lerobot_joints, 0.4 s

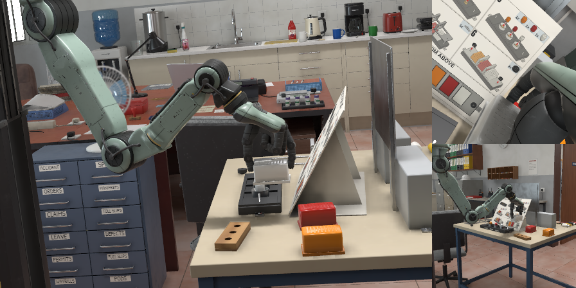R joints 24 23 109 13 -95 -16, 637 -184 143, 1 -1 -100, 100 -5 1, 53, tips 19 8 149, 19 105 150, 8 54 76, -14 51 67. Torso joints 673. Base. Camera 655 -1916 557, -8 98 -20, 99 7 -9
{"j1.pos": 24.4, "j2.pos": 22.5, "j3.pos": 108.5, "j4.pos": 12.8, "j5.pos": -95.3, "j6.pos": -16.5, "grip.pos": 46, "thumb_x.pos": 19.3, "thumb_y.pos": 7.6, "thumb_z.pos": 148.6, "index_x.pos": 19.3, "index_y.pos": 104.7, "index_z.pos": 149.7, "middle_x.pos": 7.8, "middle_y.pos": 54.2, "middle_z.pos": 76.2, "ring_x.pos": -13.5, "ring_y.pos": 51.2, "ring_z.pos": 67.4, "t1.pos": 673.0, "forward.pos": 0.0, "left.pos": 0.0, "turn_left.pos": 0.0}

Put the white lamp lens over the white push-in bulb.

{"j1.pos": 14.1, "j2.pos": 16.0, "j3.pos": 118.6, "j4.pos": 7.8, "j5.pos": -98.2, "j6.pos": -8.7, "grip.pos": 33, "thumb_x.pos": 20.6, "thumb_y.pos": 27.8, "thumb_z.pos": 147.5, "index_x.pos": 21.6, "index_y.pos": 84.8, "index_z.pos": 148.7, "middle_x.pos": 7.9, "middle_y.pos": 53.4, "middle_z.pos": 76.7, "ring_x.pos": -13.5, "ring_y.pos": 51.2, "ring_z.pos": 67.3, "t1.pos": 673.0, "forward.pos": 0.0, "left.pos": 0.0, "turn_left.pos": 0.0}
